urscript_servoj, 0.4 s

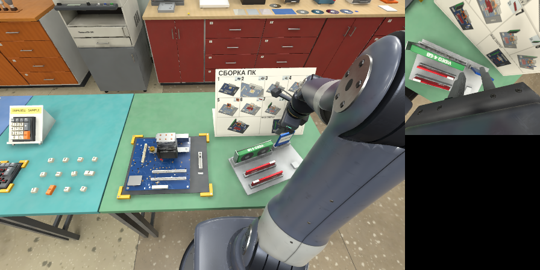R joints 23 19 101 10 46 -92, 460 -140 169, 27 1 -96, 86 -45 24, 36. Torso joints 510. Base. Head 0 52. Camera 16 153 688, 62 0 -79, 0 -100 0
servoj([0.4007, 0.3359, 1.7587, 0.1663, 0.8042, -1.6111])
rq_move(173)
set_torso([0.510])
set_base([0.000, 0.000, 0.0000])
set_head([-0.0020, 0.9072])

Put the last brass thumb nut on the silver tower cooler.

servoj([0.5818, 0.5340, 1.5602, 0.1047, 0.9329, -1.9866])
set_base([0.000, 0.000, -0.0003])
